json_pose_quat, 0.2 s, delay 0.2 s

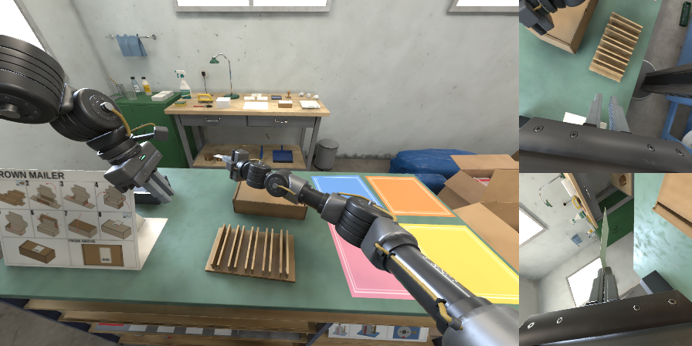R 711 211 170, 67 72 -18, -35 9 -93, 0. L 410 269 257, 5 -34 -94, -99 -16 1, 14. Base. Head 6 38. Camera 134 14 561, 78 8 -62, 10 -99 0
{"right": {"position": [0.711, 0.211, 0.170], "rotation": [0.627, -0.660, 0.392, -0.134], "gripper": 0.000}, "left": {"position": [0.410, 0.269, 0.257], "rotation": [0.116, 0.751, -0.636, 0.132], "gripper": 0.014}, "base": [0.000, 0.000, 0.000], "head": [0.104, 0.664]}

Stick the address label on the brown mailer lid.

{"right": {"position": [0.678, 0.115, 0.184], "rotation": [0.625, -0.680, 0.377, -0.075]}, "left": {"position": [0.498, 0.214, 0.236], "rotation": [0.124, 0.732, -0.656, 0.137]}}
